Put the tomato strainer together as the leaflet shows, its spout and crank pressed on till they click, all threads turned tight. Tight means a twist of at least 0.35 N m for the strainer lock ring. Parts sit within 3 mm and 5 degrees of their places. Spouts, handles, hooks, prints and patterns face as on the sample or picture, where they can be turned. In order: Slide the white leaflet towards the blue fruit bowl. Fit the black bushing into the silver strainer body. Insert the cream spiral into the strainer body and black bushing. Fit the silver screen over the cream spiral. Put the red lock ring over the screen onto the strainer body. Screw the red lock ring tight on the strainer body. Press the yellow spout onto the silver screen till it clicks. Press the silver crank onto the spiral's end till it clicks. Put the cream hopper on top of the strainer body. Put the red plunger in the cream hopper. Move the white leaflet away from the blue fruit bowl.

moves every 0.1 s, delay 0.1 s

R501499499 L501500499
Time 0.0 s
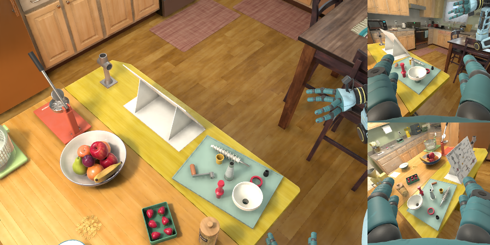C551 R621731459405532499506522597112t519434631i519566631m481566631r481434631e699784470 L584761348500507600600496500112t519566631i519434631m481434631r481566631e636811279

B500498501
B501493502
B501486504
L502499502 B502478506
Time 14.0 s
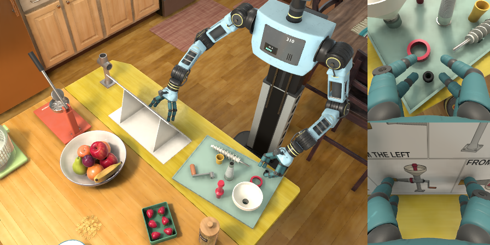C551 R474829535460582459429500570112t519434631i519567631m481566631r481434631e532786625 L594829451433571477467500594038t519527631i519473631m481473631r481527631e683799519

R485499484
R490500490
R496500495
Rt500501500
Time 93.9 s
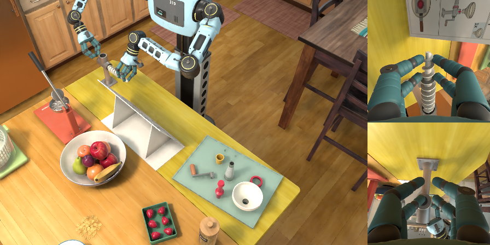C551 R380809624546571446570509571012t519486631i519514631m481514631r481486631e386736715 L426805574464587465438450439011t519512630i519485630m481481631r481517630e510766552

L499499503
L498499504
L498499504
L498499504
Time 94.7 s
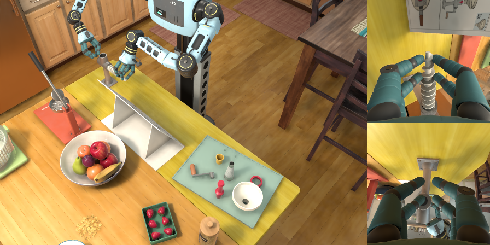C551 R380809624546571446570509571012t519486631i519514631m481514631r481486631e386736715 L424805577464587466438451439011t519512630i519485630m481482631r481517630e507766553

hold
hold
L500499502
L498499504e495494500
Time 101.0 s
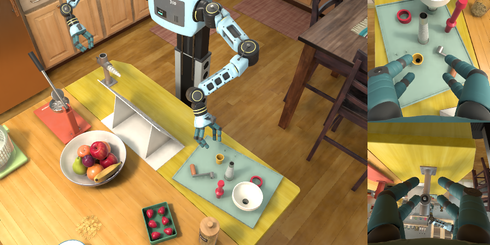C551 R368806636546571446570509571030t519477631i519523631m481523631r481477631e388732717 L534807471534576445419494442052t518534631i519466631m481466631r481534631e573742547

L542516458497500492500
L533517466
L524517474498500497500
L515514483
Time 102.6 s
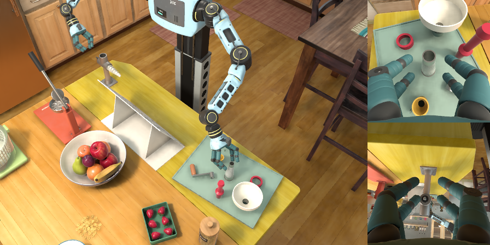C551 R368807636546571446570509571030t519477631i519523631m481523631r481477631e388732717 L551816452541571443419499441052t518534631i519466631m481466631r481534631e566748544

L502500500
L503502499
L504505497
L505507495500500499500
L507510493
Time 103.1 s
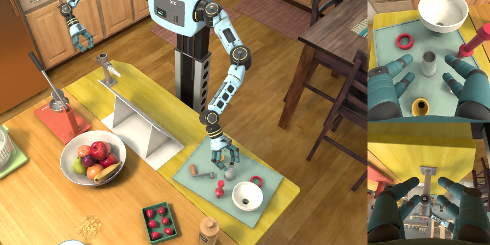C551 R368807636546571446570509571030t519477631i519523631m481523631r481477631e388732717 L552817452541571443419499441052t518534631i519466631m481466631r481534631e565748544

L508511491
L508511491
L508510493
L506507495
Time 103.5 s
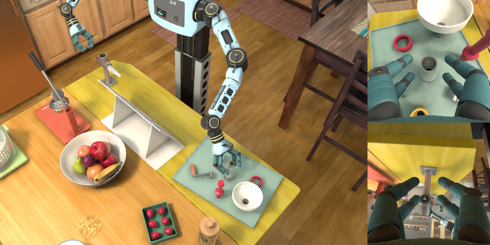C551 R368807636546571446570509571030t519477631i519523631m481523631r481477631e388732717 L554821448542571443419500441052t518534631i519466631m481466631r481534631e561751543

L504504497
hold
hold
L501500501
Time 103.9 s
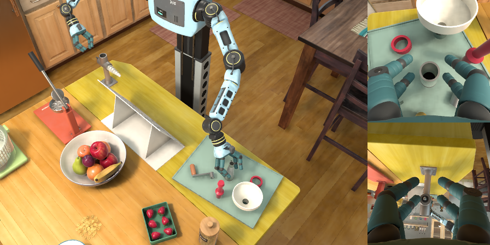C551 R368807636546571446570509571030t519477631i519523631m481523631r481477631e388732717 L555823447542571443419500441052t518534631i519466631m481466631r481534631e559752543

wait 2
Lm500509500r500493500
Lm500510502r500490502
Lm500520496r500480496
Lm500519495r500481495
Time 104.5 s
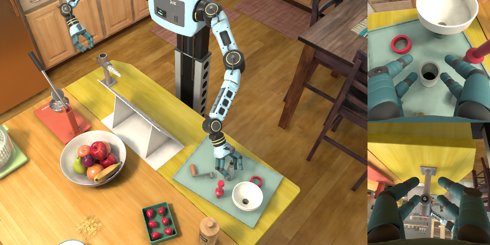C551 R368807636546571446570509571030t519477631i519523631m481523631r481477631e388732717 L556824447542571443419500441052t518534631i519466631m481473632r481528632e559752543

Lm500519494r500481494
Lm500519493r500481493
hold
hold
hold
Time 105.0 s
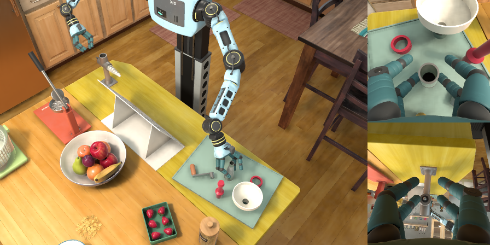C551 R368807636546571446570509571030t519477631i519523631m481523631r481477631e388732717 L556824447542571443419500441052t518534631i519466631m481479630r481522630e559752543

L500496501
L499492502
L494486507501501502500
L488480514503501505500
L478473523505502509500e525480506
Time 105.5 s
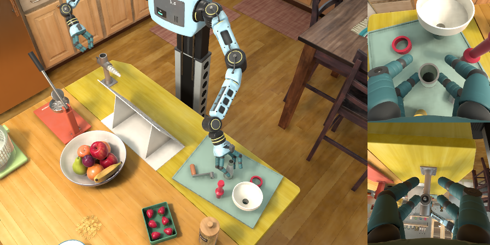C551 R368807636546571446570509571030t519477631i519523631m481523631r481477631e388732717 L554821448541571443419500442052t518534631i519466631m481479630r481522630e561751543

L469469531507503512500e527477508
L462467538509504514500
L458467543510504515500
L455468545511504516500
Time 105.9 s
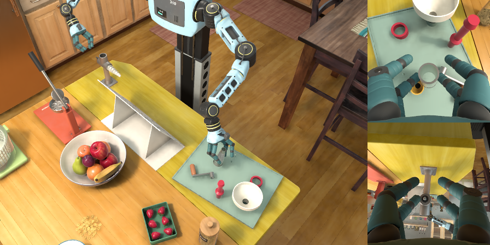C551 R368806636546571446570509571030t519477631i519523631m481523631r481477631e388732717 L543810459528581448417493444052t518534631i519466631m481479630r481522630e570744546

L454470545511504517500
L452474546511505518500
L452480547511505518500
L451486548511505517500
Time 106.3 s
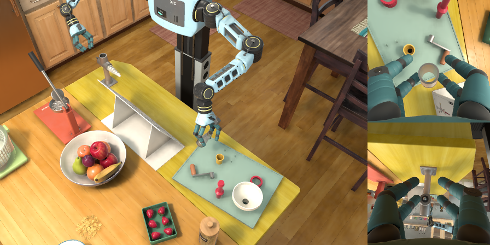C551 R368807636546571446570509571030t519477631i519523631m481523631r481477631e388732717 L526801475508590458417483447052t518534631i519466631m481479630r481522630e577739549

L450491549511504517500
L449495550511504517500
L449497550512505517500
L449498550512505518500
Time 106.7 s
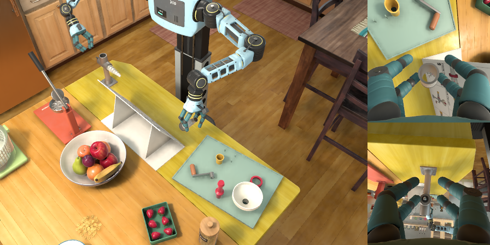C551 R368807636546571446570509571030t519477631i519523631m481523631r481477631e388732717 L508798492488594469419473449052t518534631i519466631m481479630r481522630e579738551

L449499550511505518500
L449500550511504518500
L449502550511505518500e493503495
L449503550511505518500e491504494
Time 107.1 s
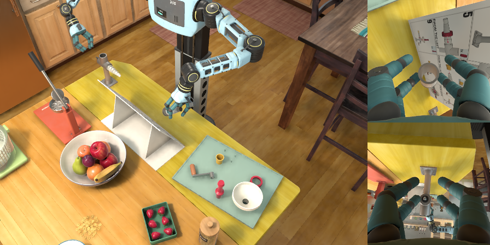C551 R368807636546571446570509571030t519477631i519523631m481523631r481477631e388732717 L492797508470593481422464449052t518534631i519466631m481479630r481522630e579739550

L449504550511505518500e489506493
L449506550511505517500e485509491
L449508550511504517500
L450511549511504518500
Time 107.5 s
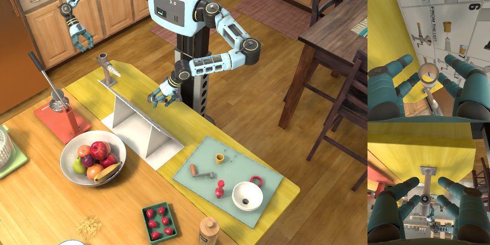C551 R368807636546571446570509571030t519477631i519523631m481523631r481477631e388732717 L474799525451587495427455448052t518534631i519466631m481479630r481522630e575741548

L450514549511504518500
L451516549511505518500
L451517549510505518500
L453516547509504516500
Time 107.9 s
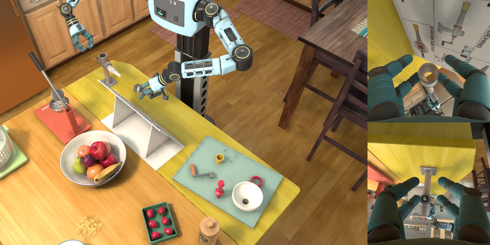C551 R368807636546571446570509571030t519477631i519523631m481523631r481477631e388732717 L454804545432573510435448445052t518534631i519466631m481479630r481522630e567748545

L456514543508503514500
L463510537506502511500e471523498
L472507530505502508500e476517499
L482503521e483510499
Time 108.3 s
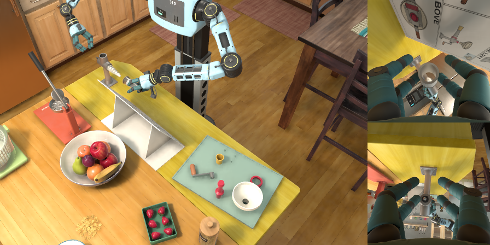C551 R368807636546571446570509571030t519477631i519523631m481523631r481477631e388732717 L438808559423561519441443442052t518534631i519466631m481479630r481522630e557757544

L490501513
L496500506
hold
hold
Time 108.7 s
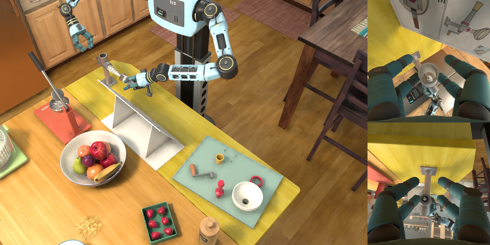C551 R368807636546571446570509571030t519477631i519523631m481523631r481477631e388732717 L434809564421558521442443442052t518534631i519466631m481479630r481522630e552760543

hold
hold
hold
L502499500
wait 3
L500500502
L498500504
L493500508500500501500
L489499511
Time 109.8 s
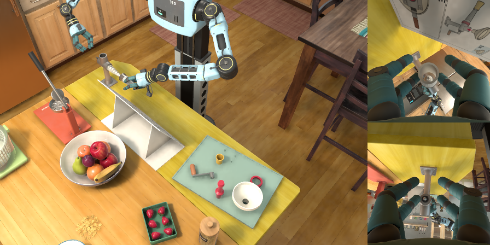C551 R368807636546571446570509571030t519477631i519523631m481523631r481477631e388732717 L434809564421558521442443442052t518534631i519466631m481479630r481522630e552760544

L485499515499501501500
L482500518
L481500520
L480499520500500501500
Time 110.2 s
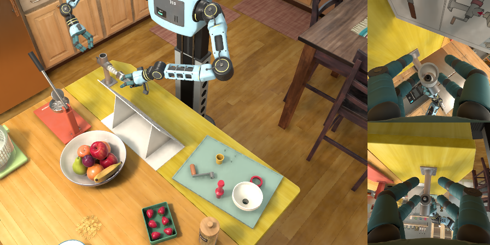C551 R368807636546571446570509571030t519477631i519523631m481523631r481477631e388732717 L429809569421558521442442443052t518534631i519466631m481479630r481522630e547764544

L481499520
L481499520
L483499518e479509505
L485499517e481507504
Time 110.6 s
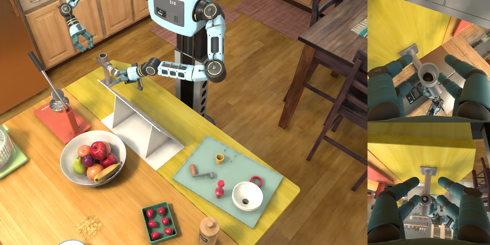C551 R368807636546571446570509571030t519477631i519523631m481523631r481477631e388732717 L421809576421557521442442443052t518534631i519466631m481479630r481522630e539769546

L489499514
L492499511
L494499507
L496499506
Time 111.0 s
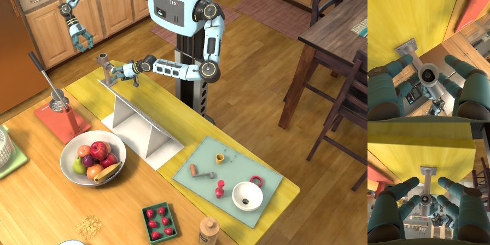C551 R367807636546571446570509571030t519477631i519523631m481523631r481477631e388732717 L416809581421557521442442443052t518534631i519466631m481479630r481522630e533771548

L498499504
L499499503
hold
hold
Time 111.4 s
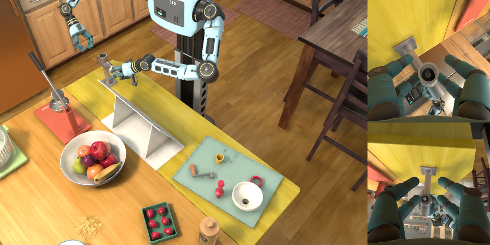C551 R368807636546571446570509571030t519477631i519523631m481523631r481477631e388732717 L415809583421557521442442443052t518534631i519466631m481479630r481522630e532772549

Lm500514495r500486495
Lm500505499r500495499
Lt500501500i500499500m500499500r500501500
Lm500498500r500503500
Lt500499500i500501500r500502500
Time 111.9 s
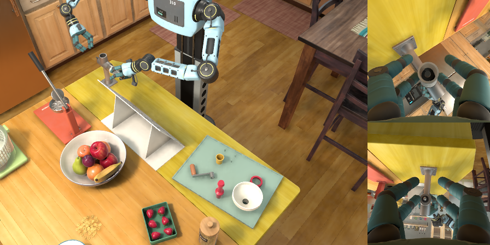C551 R368807636546571446570509571030t519477631i519523631m481523631r481477631e388732717 L415809583421557521442442443052t518534631i519466631m481477631r481522630e531772549

hold
hold
hold
hold
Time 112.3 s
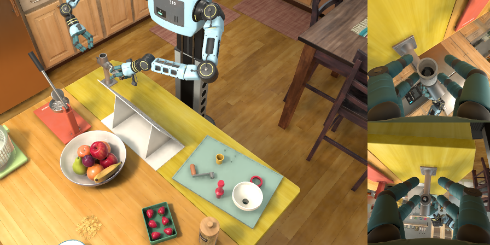C551 R368807636546571446570509571030t519477631i519523631m481523631r481477631e388732717 L414809583421557521442442443052t518534631i519466631m481475631r481524630e531772549

hold
L504498500t500509500i500491500m500482500r500517501
L507496499t500510500i500490500m500477500r500518501
L513492497m500482500r500516500
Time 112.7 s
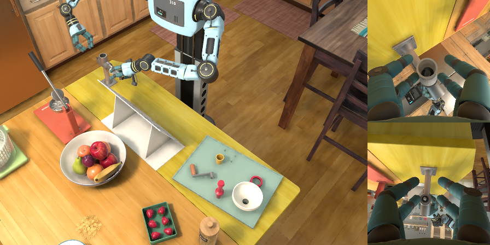C551 R368807636546571446570509571030t519477631i519523631m481523631r481477631e388732717 L415809583421557521442442443054t518535631i519465631m481473631r481527631e532772549

L519488495m500492500
L526483491499501501500m500499500
L531481485499503501500r500502500
L537481475497506503500e538469487
